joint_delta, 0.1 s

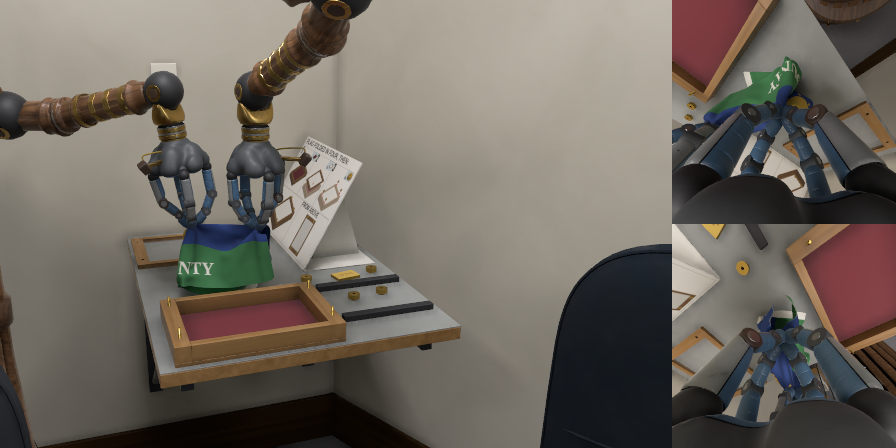R joints 83 86 -126 127 63 -64 -89, 428 -425 169, 0 0 -100, -76 65 0, 0, tips 0 -8 178, 10 2 178, -3 11 177, -17 1 178. L joints -5 43 -80 100 41 -96 41, 395 -278 169, 4 -14 -99, -60 79 -13, 5, tips 0 8 178, 10 -1 179, 0 -17 177, -10 -1 178. Torso joints 504. Base. Camera -886 -980 587, 92 26 -29, 28 -96 1

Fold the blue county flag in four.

R502519483496505527404501t500521486i469499478m503472480r529499481 L452479522495463483609495t500478485i468501477m500528481r530502479 B500500500
